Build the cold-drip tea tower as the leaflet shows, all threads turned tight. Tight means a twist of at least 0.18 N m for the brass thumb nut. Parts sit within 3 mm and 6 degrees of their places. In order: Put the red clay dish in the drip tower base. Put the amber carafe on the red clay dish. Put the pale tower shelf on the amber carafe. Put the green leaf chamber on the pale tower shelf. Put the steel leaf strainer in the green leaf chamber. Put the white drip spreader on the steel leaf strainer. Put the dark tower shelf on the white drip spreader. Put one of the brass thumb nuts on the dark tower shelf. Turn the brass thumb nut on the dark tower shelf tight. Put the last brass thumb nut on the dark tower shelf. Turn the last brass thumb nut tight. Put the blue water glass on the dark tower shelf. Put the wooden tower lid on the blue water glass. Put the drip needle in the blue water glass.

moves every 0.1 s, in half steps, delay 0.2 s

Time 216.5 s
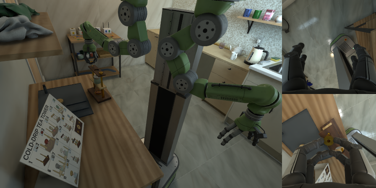C534 R410626534500600500600500509021t518481647i518518646m482506641r482494641e469577486 L620638366500600500400500498126t518574647i518426647m482426647r482574647e558587409

Ri505478490
Ri505477490
R499502503i505478490
R498504505502500499500i505478490
R498506505i505478490
R500508504i505478491
R503510501i505478491
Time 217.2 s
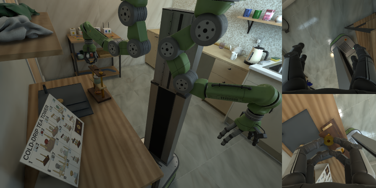C534 R410627535500600501600500509021t518481647i518518646m482506641r482494641e468578487 L620638366500600500400500498126t518574647i518426647m482426647r482574647e558587409

R502510499i505478491
R501510497i505478490
R502508499i505478490
R502508499i505478491
R502510499i505478491
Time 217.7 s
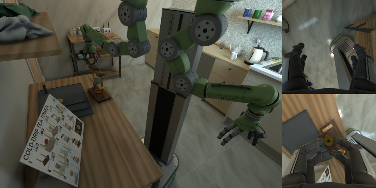C534 R410630535500600501600500509021t518481647i518518646m482506641r482494641e468579487 L620638366500600500400500498126t518574647i518426647m482426647r482574647e558587409

R502510499i505478491
R500510500i505478490
R500506500t500517493i505478490
R502504499i505477491
Rt500516494i505477491
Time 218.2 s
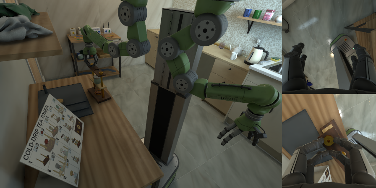C534 R410632535500600501600500509021t518481646i518518646m482506641r482494641e469580487 L620638366500600500400500498126t518574647i518426647m482426647r482574647e558587409

Ri505478491
Ri505477491
R499504498500516500500i505477491
R495504498498546501500i505477491
R489504500498578501500i505477491
R486504504498602501500i505477491
